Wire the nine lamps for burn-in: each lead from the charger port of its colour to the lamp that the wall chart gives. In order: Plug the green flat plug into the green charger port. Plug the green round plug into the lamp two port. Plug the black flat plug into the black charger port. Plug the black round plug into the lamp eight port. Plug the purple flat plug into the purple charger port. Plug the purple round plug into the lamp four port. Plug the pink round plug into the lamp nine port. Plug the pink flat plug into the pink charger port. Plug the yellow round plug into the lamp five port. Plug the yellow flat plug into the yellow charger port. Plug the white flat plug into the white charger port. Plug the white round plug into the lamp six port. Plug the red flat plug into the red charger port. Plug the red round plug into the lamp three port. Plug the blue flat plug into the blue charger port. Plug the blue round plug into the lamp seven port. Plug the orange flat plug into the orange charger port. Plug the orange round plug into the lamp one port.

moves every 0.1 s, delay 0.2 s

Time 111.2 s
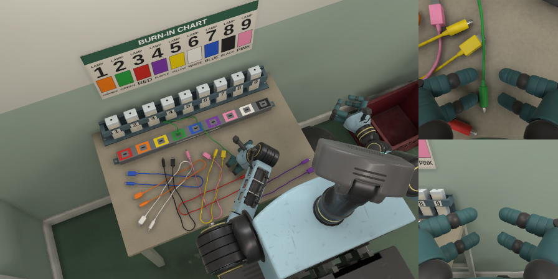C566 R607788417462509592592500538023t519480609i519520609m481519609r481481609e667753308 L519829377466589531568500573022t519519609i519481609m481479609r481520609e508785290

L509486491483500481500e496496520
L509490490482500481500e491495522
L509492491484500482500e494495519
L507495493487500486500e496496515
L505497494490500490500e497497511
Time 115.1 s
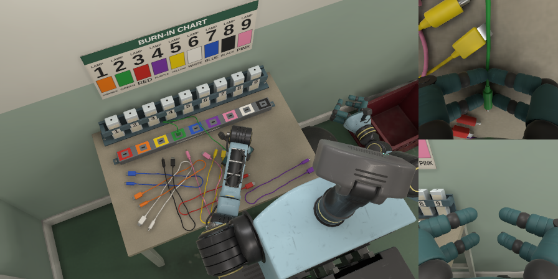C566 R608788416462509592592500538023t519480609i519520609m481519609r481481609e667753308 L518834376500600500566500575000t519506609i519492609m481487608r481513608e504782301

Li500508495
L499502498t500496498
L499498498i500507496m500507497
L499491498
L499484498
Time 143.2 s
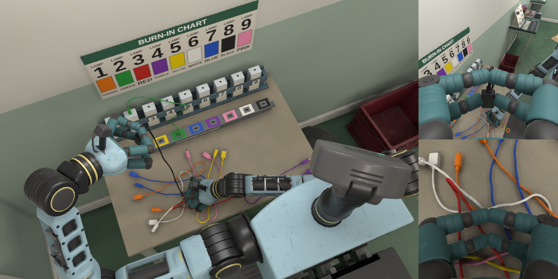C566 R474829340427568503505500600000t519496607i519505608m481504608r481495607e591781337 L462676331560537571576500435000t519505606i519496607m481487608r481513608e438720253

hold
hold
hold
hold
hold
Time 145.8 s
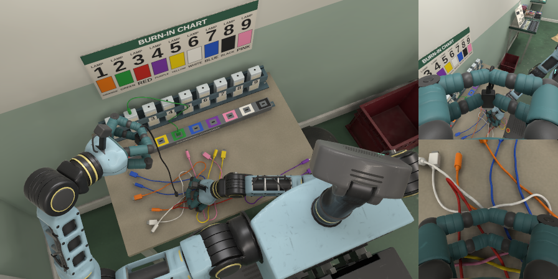C566 R474829340427568503505500600000t519496607i519505608m481504608r481495607e591781337 L462676331560537571576500435000t519505606i519496607m481487608r481513608e438720253

hold
hold
hold
hold
R503494501500502502500t500513488r500520480
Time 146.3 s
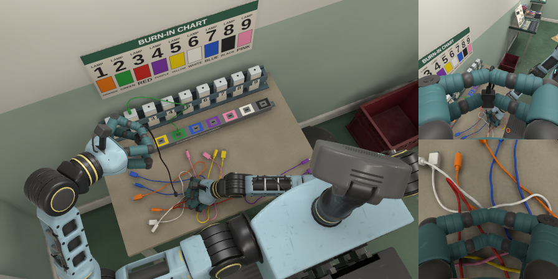C566 R474829340427568503505500600000t519496607i519505608m481504608r481495607e591781337 L462676331560537571576500435000t519505606i519496607m481487608r481513608e438720253

R506485503500505503500t500509492i500485485m500485485r500516485
R518475510501509506500t500497498i500498495m500499495r500502495
R533468517501513509500t500487502i500511501m500512501r500489501
R549469525502516511500t500486502i500514502m500514502r500486502e554511484
R559471532503518512500m500512502e561507482
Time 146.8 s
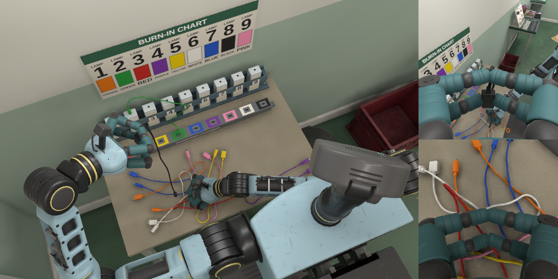C566 R477824342425566508511500599000t519493607i519506607m481506607r481494607e594783335 L462676332560537570576500435000t519505606i519496607m481487608r481513608e438720253

R564474536503519512500e564503480
R567477538504519511500e563497477
R568480539504518511500r500499500
R569482539505518510500
R570483539506517509500
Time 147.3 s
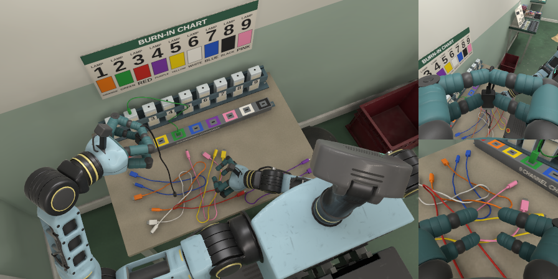C566 R501813356420553529535501594022t519481609i519519609m481519609r481481609e618785328 L462676332560537571576500435000t519505606i519496607m481487608r481513608e438720253

R571483539506517509500e550481468
R571484538507517509500e544478467
R570484538507517508500
R569485538507517508500
R569485538507517507500
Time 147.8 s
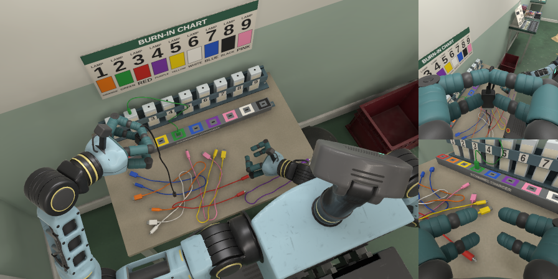C566 R529806372423540550555501583022t519481609i519519609m481519609r481481609e641779318 L462676332560537571576500435000t519505606i519496607m481487608r481513608e438721253

R570486538507517507500
R570485538507517506500
R571486538507517506500
R571486538508517505500
R571486539508517505500
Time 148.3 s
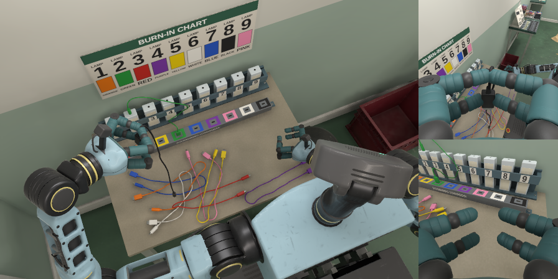C566 R557799388433528569572501569022t519481609i519519609m481519609r481481609e651769304 L462676331560537571576500435000t519505606i519496607m481487608r481513608e438721253

R571485539508517504500
R571484539507517504500
R570485538507517504500
R564485535507515503500
R556487530506513503500
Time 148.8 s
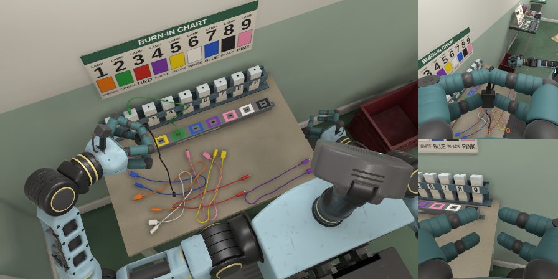C566 R585793405448517584585500552022t519481609i519519609m481519609r481481609e651765295 L462676331560537571576500435000t519505606i519496607m481487608r481513608e438721253

R543489523505510502500
R531492517503507502500
R519495510502505501500
hold
hold
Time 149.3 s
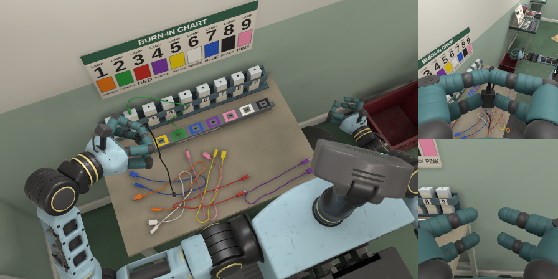C566 R604788415460509591592500540022t519481609i519519609m481519609r481481609e650765295 L462676332560537571576500435000t519505606i519496607m481487608r481513608e438721253

hold
hold
hold
B500496500
B500487500
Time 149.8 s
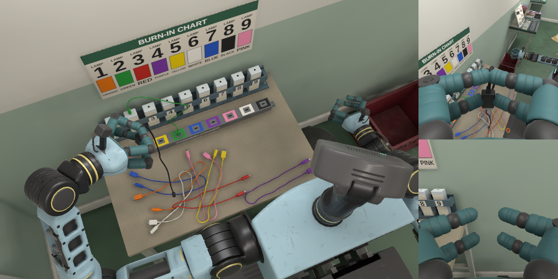C566 R606788416462509592592500538022t519481609i519519609m481519609r481481609e649766295 L462676331560537571576500435000t519505606i519496607m481487608r481513608e438721253

B499474500
B499462500
B499451500
B499443500
B498438500
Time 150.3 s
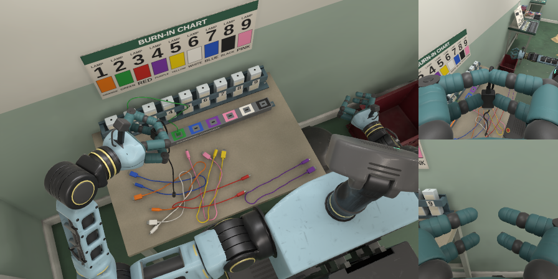C566 R617788420462509592592500538022t519481609i519519609m481519609r481481609e658766298 L473677336560537571576500435000t519505606i519496607m481487608r481513608e447720257

B498436500
B499437499
B499440499
B499447500
B499456500
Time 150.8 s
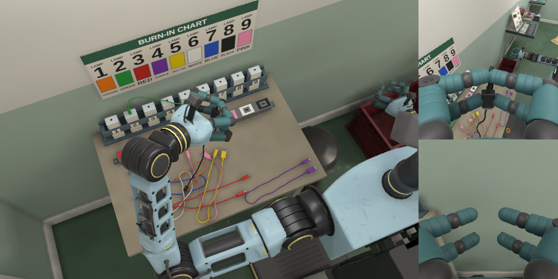C566 R648788432462509592593500538022t519481609i519519609m481519609r481481609e688766310 L504676348560537570576500435000t519505606i519496607m481487608r481513608e476721268

B499467500
B499480500
hold
hold
hold
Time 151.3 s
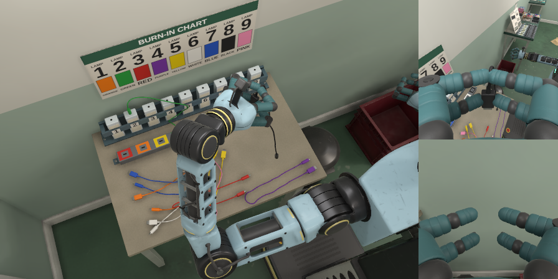C566 R666788439462509592592500538022t519481609i519519609m481519609r481481609e708766317 L522676355560538570576500435000t519505606i519496607m481487608r481513608e496721276

hold
hold
hold
hold
Lt500487489
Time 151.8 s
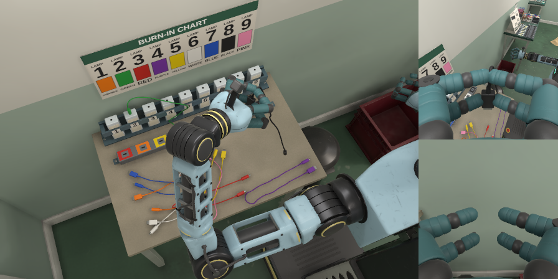C566 R664788439462509592592500538022t519481609i519519609m481519609r481481609e708766317 L521676354560537570576500435000t519505606i519496607m481487608r481513608e496721276

hold
hold
hold
hold
hold
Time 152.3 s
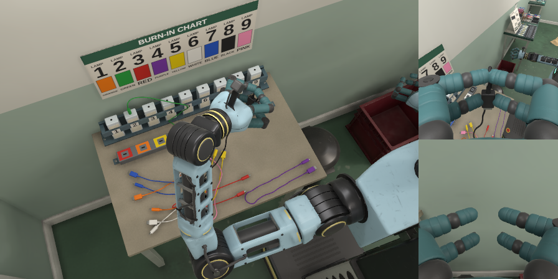C566 R664788439462509592592500538022t519481609i519519609m481519609r481481609e708766317 L520676354560537570576500435000t519505607i519496607m481487608r481513608e496721276

hold
hold
hold
hold
hold
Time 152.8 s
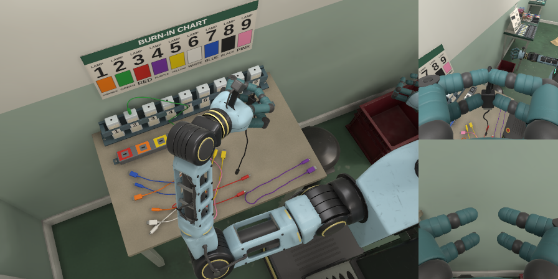C566 R664788439462509592592500538022t519481609i519519609m481519609r481481609e708766317 L521676354560537570576500435000t519505607i519495607m481487608r481513608e496721276

hold
hold
L507501507
L513503515500501500500
L516508519500503500500
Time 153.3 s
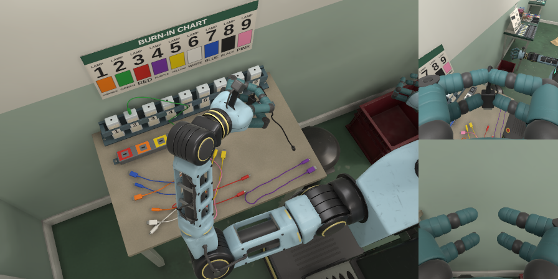C566 R664788439462509592592500538022t519481609i519519609m481519609r481481609e708766317 L521676354560537570576500435000t519505607i519495607m481487608r481513608e496721276

L515512518500504500500
L513517515500505500500
L511521513501505500500
L510527512500506500500
L510533513500506500500
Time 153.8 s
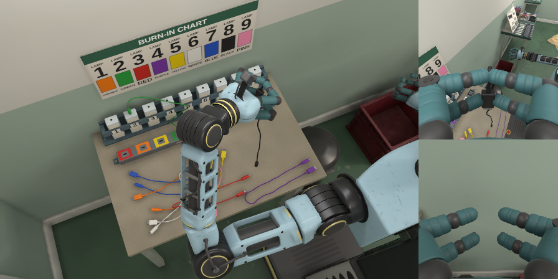C566 R665788439462509592592500538022t519481609i519519609m481519609r481481609e708766317 L526681361563538568573500432000t519505607i519495607m481487608r481513608e496719277

L510539513500506500500
L511544514500505500500
L514549517500504501500
L516553520
L514554520501501500500e506517493
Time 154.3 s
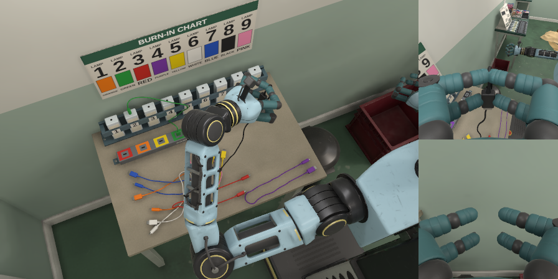C566 R664788439462509592592500538022t519481609i519519609m481519609r481481609e708766317 L530696367569537562567500426000t519505607i519495607m481487608r481513608e496725276

L510554521502498498500e508518490
L506557528505494494500e510521488
L503562538508489491500e509518491
L500565548511485490500
L498565553512481490500
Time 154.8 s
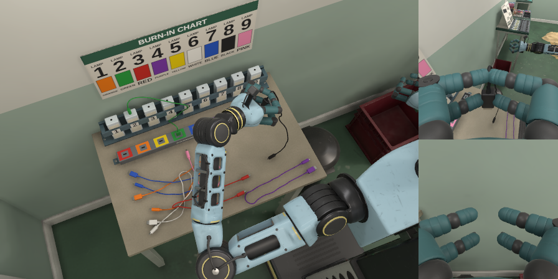C566 R665788439462509592592500538022t519481609i519519609m481519609r481481609e708766317 L534718377569533565568500427000t519505607i519495607m481487608r481513608e499733273

L495565554512477491500
L492567553511474492500
L490569550509470495500
L491570548507468497500
L495571546505466499500
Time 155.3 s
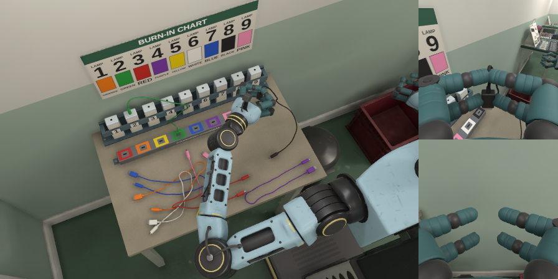C566 R665788439462509592593500538022t519481609i519519609m481519609r481481609e708766317 L533744399552511585585499448000t519505607i519496607m481487608r481513608e500739275

L498571543503464500500e514541539
L503572540501463501500e523546543
L509573537499462501500e538555546
L518574536497463501500e556561549
L526572534496465500500e570559551
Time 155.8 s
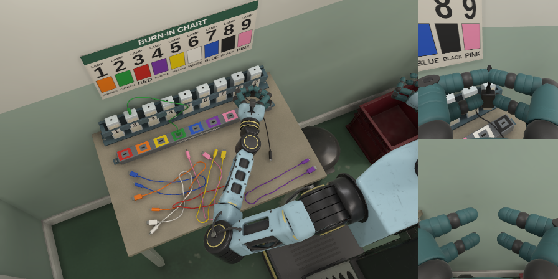C566 R664788439462509592593500538022t519481609i519519609m481519609r481481609e708766317 L529773418507504600600499493000t519505607i519495607m481487608r481513608e506757289

L532564531496471500500e572547549
L534554526496478500500e565532544
L530539519498486500500
L523527512
L514515506
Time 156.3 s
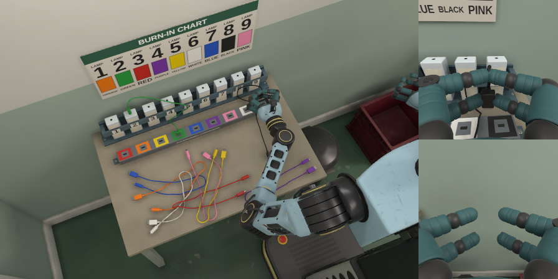C566 R665788439462509592593500538022t519481609i519519609m481519609r481481609e708766317 L539800432466507594594500534000t519505607i519495607m481487608r481513608e531779308

L506507502
L501502500499500500500
hold
hold
hold
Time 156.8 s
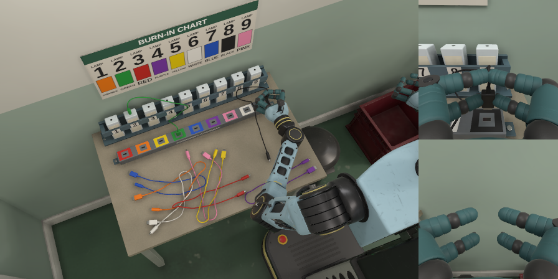C566 R665788439462509592592500538022t519481609i519519609m481519609r481481609e708766317 L544805434462508592593500538000t519505607i519495607m481487608r481513608e539781314

hold
L498505500502500500500
L498511500505500500500
L498517500506500501500
L498520500506500501500
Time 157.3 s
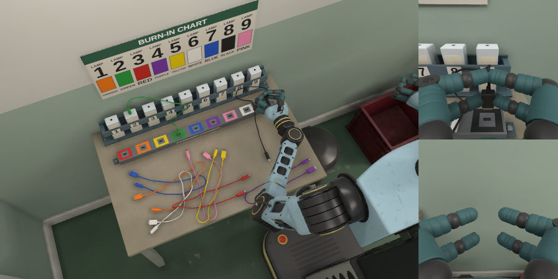C566 R665788439462509592592500538022t519481609i519519609m481519609r481481609e708766317 L543806435462507592593500538000t519505607i519495607m481487608r481513608e539781314

L498517500
L499512499502500500500
L500506499
L500504499
L499502500
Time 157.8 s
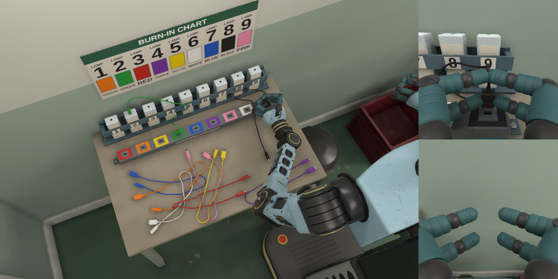C566 R665788439462509592592500538022t519481609i519519609m481519609r481481609e708766317 L543812435462501593592499538000t519505607i519495607m481487608r481513608e541781318

L499502500
L499502500
L500502499
L500502498
hold
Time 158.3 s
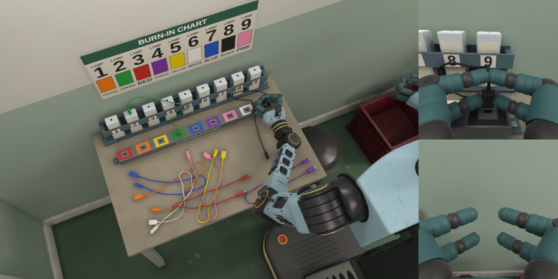C566 R665788439462509592592500538022t519481609i519519609m481519609r481481609e708766317 L543813435462501592592498538000t519505607i519495607m481487608r481513608e541781319

hold
hold
hold
L499498499
L499494499
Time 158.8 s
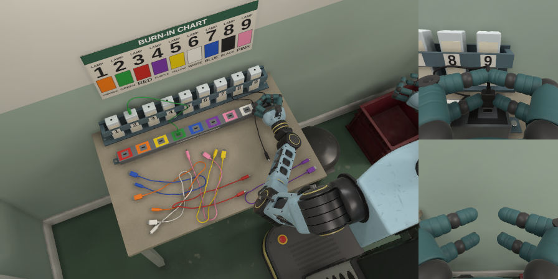C566 R665788439462509592592500538022t519481609i519519609m481519609r481481609e708766317 L543813435462501592592498538000t519505607i519495607m481487608r481513608e541781318

L499489499
L500486499
L500489499
hold
L500497499
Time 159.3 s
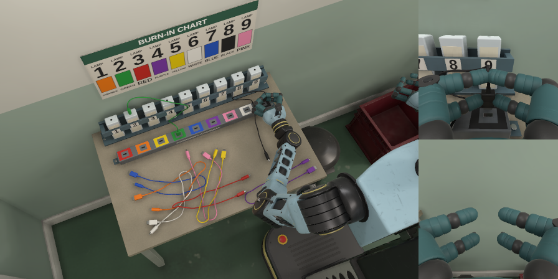C566 R665788439462509592592500538022t519481609i519519609m481519609r481481609e708766317 L543810435462501592592498538000t519505607i519495607m481487608r481513608e541781317

hold
L500499499
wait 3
L499499498
hold
hold
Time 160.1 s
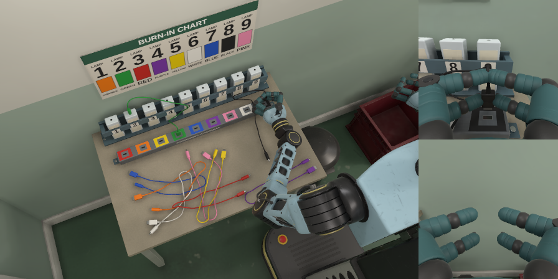C566 R665788439462509592592500538022t519481609i519519609m481519609r481481609e708766317 L543810435462501592592498538000t519505607i519495607m481487608r481513608e541781317

hold
hold
hold
hold
hold
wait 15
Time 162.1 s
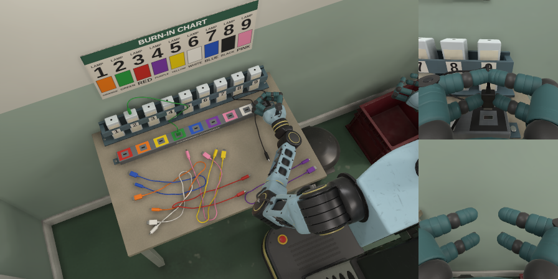C566 R665788439462509592592500538022t519481609i519519609m481519609r481481609e708766317 L542809435462501592592498538000t519505606i519495607m481487608r481513608e540781316

hold
L500502499496500499500
L500504499492500498500
L501506498490500497500
L502507497490500497500
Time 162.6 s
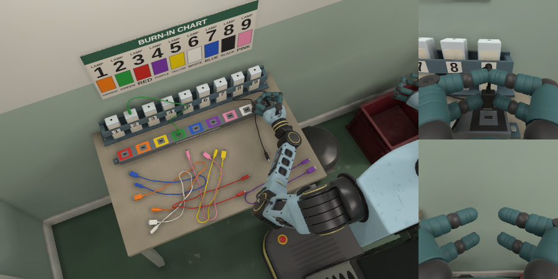C566 R665788439462509592592500538022t519481609i519519609m481519609r481481609e708766317 L542810435462502592592499538000t519505606i519495607m481487608r481513608e540781316

L502507497
L501506498
L500505499
hold
L499502500
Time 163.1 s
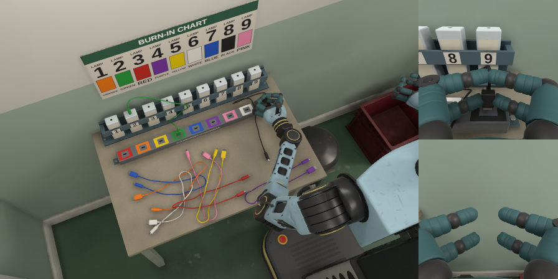C566 R665788439462509592592500538022t519481609i519519609m481519609r481481609e708766317 L543813434462514592592500538000t519505606i519495607m481487608r481513608e541782315

L499501501
L499501501
L499500501
L499500501
hold
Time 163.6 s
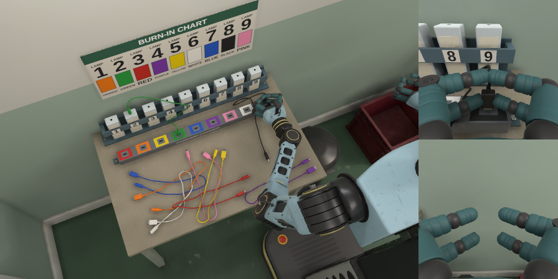C566 R665788439462509592592500538022t519481609i519519609m481519609r481481609e708766317 L543814435462514592592500538000t519505606i519495607m481487608r481513608e542782315

L499501501
L499501501500500500500
hold
L500501498
hold
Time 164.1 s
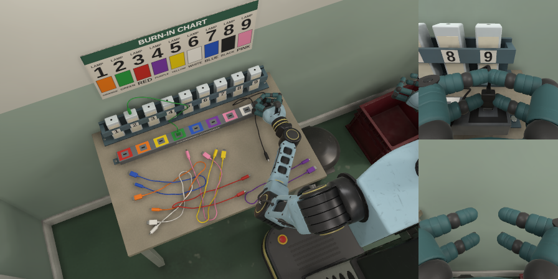C566 R665788439462509592592500538022t519481609i519519609m481519609r481481609e708766317 L542814436462514592592500538000t519505606i519495607m481487608r481513608e542782316

L500502498
hold
hold
hold
L499504499
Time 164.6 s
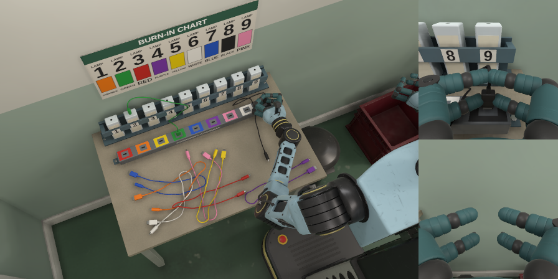C566 R665788439462509592592500538022t519481609i519519609m481519609r481481609e708766317 L543814435462514592592500538000t519505606i519495607m481487608r481513608e542782316

L499508499
L499510499
L499511499
hold
hold
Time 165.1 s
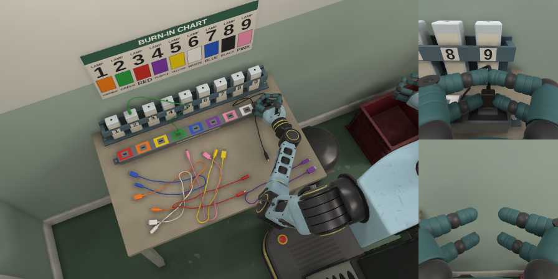C566 R665788439462509592592500538022t519481609i519519609m481519609r481481609e708766317 L543815435462514592592500538000t519505606i519495607m481487608r481513608e542782317

hold
hold
L500502498t500490491i500517483m500519483r500481483e497499500
L501500498t500499497i500506492m500511492r500489492
L501499497t500510502i500491500m500499500r500501500
L502499495t500514503i500486502m500494501r500506501
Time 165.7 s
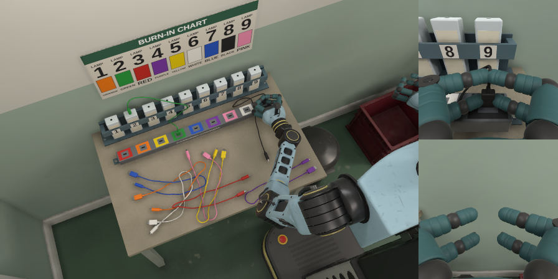C566 R665788439462509592592500538022t519481609i519519609m481519609r481481609e708766317 L543816435462514591592500538000t519505606i519495608m481487608r481513608e542781317

L503498492t500513503i500485502m500494501r500506501
L504496488i500491502m500495501r500506501
L503490480501502500500t500502500i500496500m500498500r500502500
L500483470502504500500
L488477458504507500500t500499500i500501500m500501500r500499500
